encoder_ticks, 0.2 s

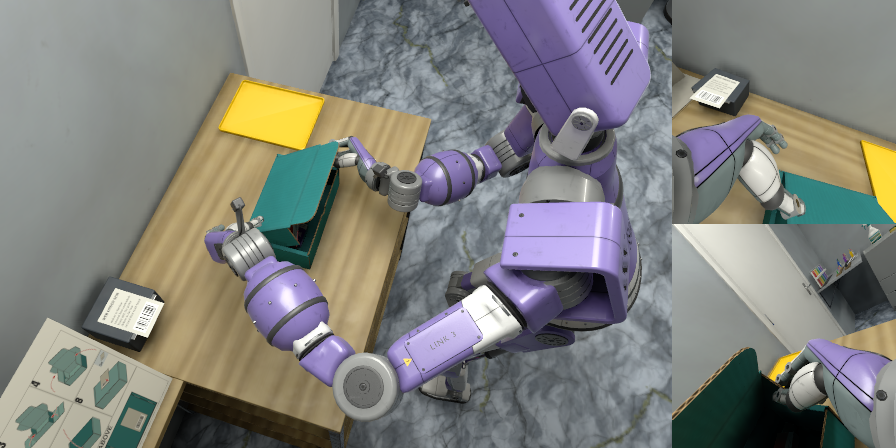R joints 17 12 -42 110 -62 -74 152, 485 -100 978, 94 21 -26, 22 -98 0, 0, tips 19 41 124, 26 53 127, 8 53 125, -10 44 55. L joints 76 48 -66 89 72 -53 81, 579 140 1019, -1 -74 -67, -85 -35 40, 74, tips 15 -2 124, 24 -91 125, 6 -91 125, -10 -40 66. Torso joints 509. Base. Camera 225 572 1994, 15 -45 -88, -96 -29 -2
2245,2182,1575,3298,1344,1208,3778,0,19,41,124,26,53,127,8,53,125,-10,44,55,2917,2592,1294,3055,2870,1449,2974,74,15,-2,124,24,-91,125,6,-91,125,-10,-40,66,509,0,0,2048

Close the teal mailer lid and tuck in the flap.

2248,2183,1576,3299,1353,1210,3771,0,21,77,104,17,31,116,5,37,115,-10,44,55,2975,2465,1259,2949,2875,1340,3002,74,15,-2,124,24,-91,125,6,-91,125,-10,-41,65,508,0,0,2048
